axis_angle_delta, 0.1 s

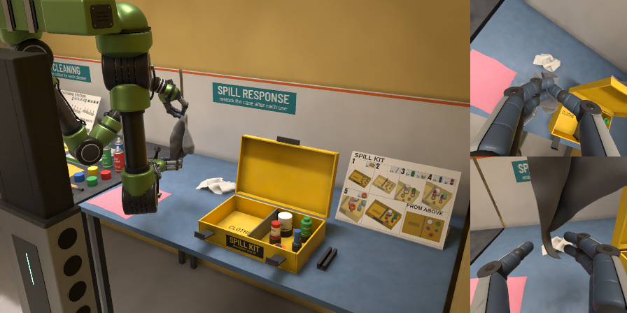R 542 53 1050, 98 -1 -17, -1 -100 0, 47, tips 0 -33 145, 12 32 147, -12 31 147. L 589 39 1253, 53 -1 -85, 35 -91 23, 0, tips 0 7 144, 12 0 145, -12 -3 146. Base. Camera -700 -1067 1736, 78 50 -38, 54 -84 -1

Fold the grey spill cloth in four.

right position: 0.0 0.1 0.3; rotation: 0.02 -0.29 0.96 0.4; gripper: 4.7; thumb: 0.0 -0.1 0.0; index: 0.0 0.0 0.0; middle: 0.0 0.0 0.0
left position: 0.0 0.0 0.1; thumb: 0.0 -1.7 -0.9; index: 0.0 1.2 -0.6; middle: 0.0 1.6 -0.8
base: 0.0 0.0 0.0
